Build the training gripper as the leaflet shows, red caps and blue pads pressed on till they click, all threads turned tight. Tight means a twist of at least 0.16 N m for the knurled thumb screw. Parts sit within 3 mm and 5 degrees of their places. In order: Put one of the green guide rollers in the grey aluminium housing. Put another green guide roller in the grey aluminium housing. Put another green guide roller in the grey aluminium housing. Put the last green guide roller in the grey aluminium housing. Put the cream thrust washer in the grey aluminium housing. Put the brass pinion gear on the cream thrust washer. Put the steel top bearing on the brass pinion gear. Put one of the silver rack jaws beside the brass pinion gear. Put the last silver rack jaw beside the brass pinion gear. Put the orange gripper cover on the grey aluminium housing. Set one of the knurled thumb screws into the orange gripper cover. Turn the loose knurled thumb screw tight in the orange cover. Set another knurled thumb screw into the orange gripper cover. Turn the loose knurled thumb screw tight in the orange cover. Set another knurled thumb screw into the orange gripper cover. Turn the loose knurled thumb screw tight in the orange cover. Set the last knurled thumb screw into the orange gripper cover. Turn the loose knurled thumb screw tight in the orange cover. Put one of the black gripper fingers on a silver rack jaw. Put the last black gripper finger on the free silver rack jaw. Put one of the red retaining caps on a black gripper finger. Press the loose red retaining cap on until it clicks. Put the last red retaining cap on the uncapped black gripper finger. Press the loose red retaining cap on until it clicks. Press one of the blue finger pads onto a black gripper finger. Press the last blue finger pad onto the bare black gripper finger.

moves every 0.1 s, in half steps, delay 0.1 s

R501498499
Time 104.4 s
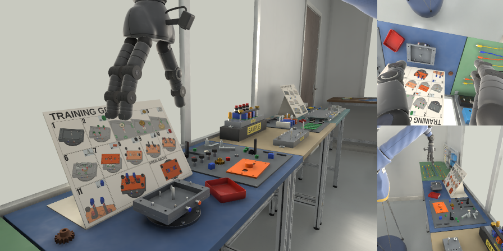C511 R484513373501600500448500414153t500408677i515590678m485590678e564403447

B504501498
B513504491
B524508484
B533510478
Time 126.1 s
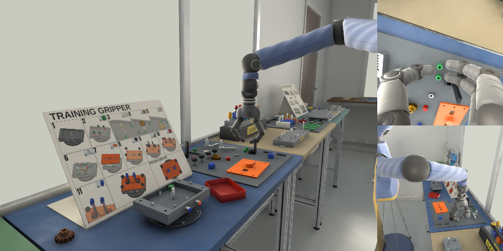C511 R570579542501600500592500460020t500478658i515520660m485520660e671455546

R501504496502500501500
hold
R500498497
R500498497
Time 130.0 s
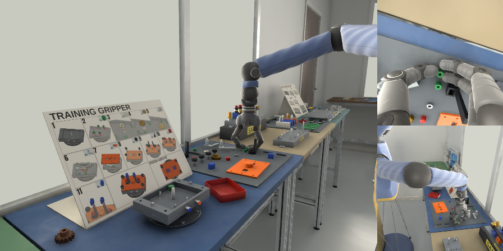C511 R570585542500600500592500460005t500484658i515508659m485516660e670458547

R500472497
R498462496
R498442496
R498428493t500502499m500497499e511474493
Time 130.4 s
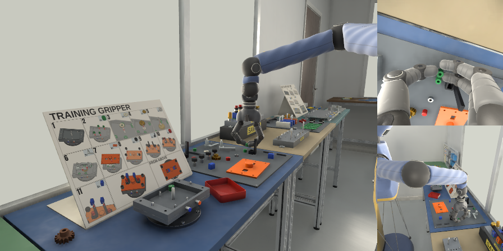C511 R570577542500600501592500460005t500484658i515508659m485516660e672456546

R489430479498504499500e498468493
R478442460498510499500e481472495
R461466439501516498500e457480500
R452488422501522498500e440482502
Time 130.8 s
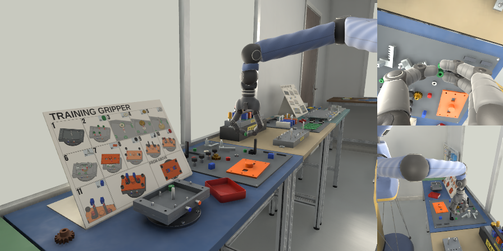C511 R565566534500600501589500454005t500484658i515508659m485515660e668449545

R446498410498524499500e428488502
R444500406497524500500e424490500
R442500405499524502500e420492496
R444500406500524500500e415496495
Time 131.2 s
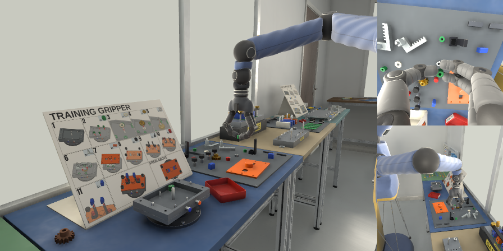C511 R553566515500600501579500438005t500484658i515508659m485515660e650445544

R442500405497526500500e411498491
R442500405497526500500e413494488
R442500405499524502500e413496486
R444500406499524502500e411498482
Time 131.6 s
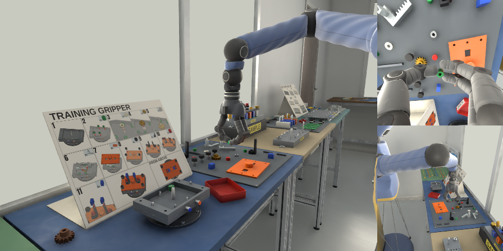C511 R540567495501600501566500424005t500484658i515508659m485515660e629443541

R444500406499524502500
R444500406499526502500
R443498408499524502500e409504470
R442500405498524499500e406502465
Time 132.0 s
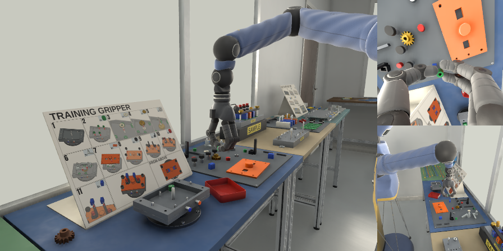C511 R528567475500600501550501414005t500484658i515508659m485515660e608442535

R442500405500524500500e407506463
R442500405499526502500e411506459
R445500407499524502500
R445500407499524502500
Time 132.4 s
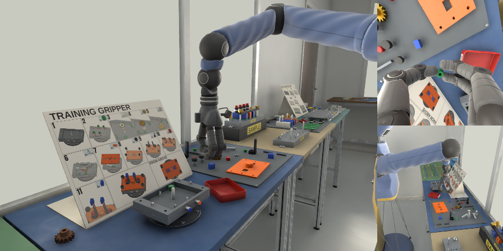C511 R515568455501600501533500406005t500484658i515508659m485515660e587442525

R443500408499524502500
R444502406500524500500t500502500m500496498e416512445
R443500408500524500500e418508439
R444500406499526502500e422512437
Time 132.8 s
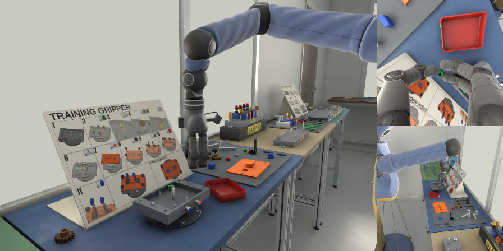C511 R502569436501600501515501401005t500484659i515508659m485515660e568444512

R444500406499526502500e426510435
R444502409499524502500e432482422
R448500414499522502500e437480421
R455498425502520501500e448500437
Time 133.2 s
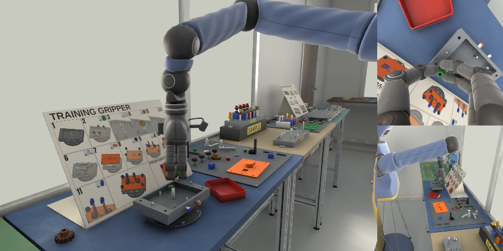C511 R490569417501600500496500400005t500484659i515508659m485515660e552442495

R465500440499516502500e460514454
R476502456499510502500
R486506476499506502500
R496512489
